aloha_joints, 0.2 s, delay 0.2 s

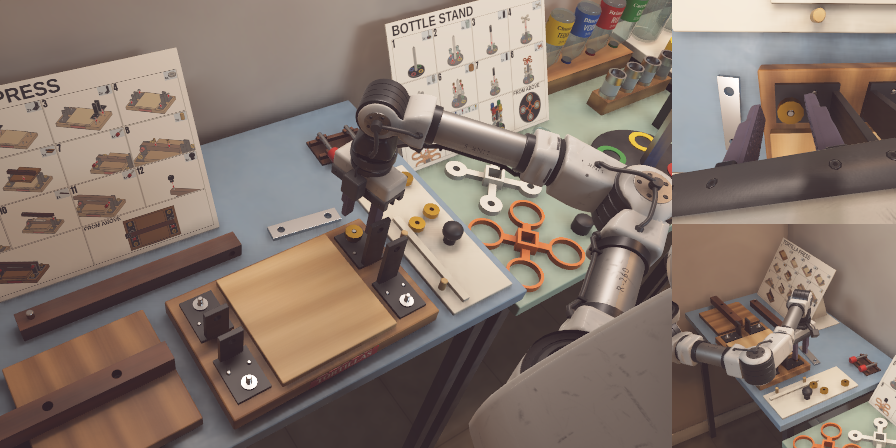R joints 65 95 -85 109 -84 93 119, 704 -83 876, 0 0 -100, -96 -27 0, 42. Torso joints 563. Base. Camera 145 398 1666, 53 -41 -74, -50 -86 12
[1.135, 1.654, -1.484, 1.906, -1.464, 1.625, 2.077, 0.38, 0.563, 0.000, 0.000, 0.000]

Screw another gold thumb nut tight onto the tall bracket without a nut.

[1.150, 1.630, -1.499, 1.657, -1.507, 1.636, 1.278, 0.38, 0.563, 0.000, 0.000, 0.000]
